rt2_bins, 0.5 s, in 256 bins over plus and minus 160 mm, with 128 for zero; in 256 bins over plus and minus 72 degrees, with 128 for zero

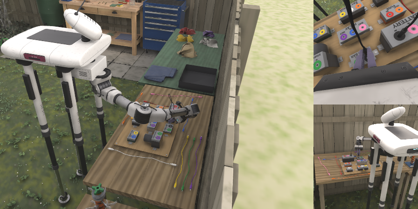R 683 128 892, -68 18 -71, 26 97 0, 10. Base. Camera 922 -1238 1984, -20 80 -57, 96 27 4

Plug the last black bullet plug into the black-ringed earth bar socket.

0 134 126 115 131 138 128 255 128 128 128
